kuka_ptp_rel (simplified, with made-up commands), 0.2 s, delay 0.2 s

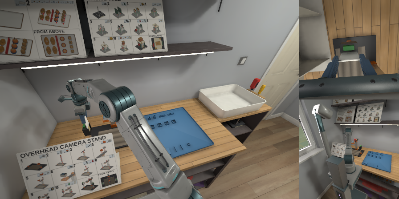R joints -26 45 9 62 0 69 -56, 612 356 258, 0 13 -99, 100 -3 0, 49. Torso joints 607. Base. Camera 7 124 774, 77 -24 -59, -30 -96 0

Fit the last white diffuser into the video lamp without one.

PTP_REL {A1 0.06, A2 0.08, A3 0.02, A4 0.64, A5 -0.02, A6 -0.72, A7 -0.05}
GRIP(39.1)
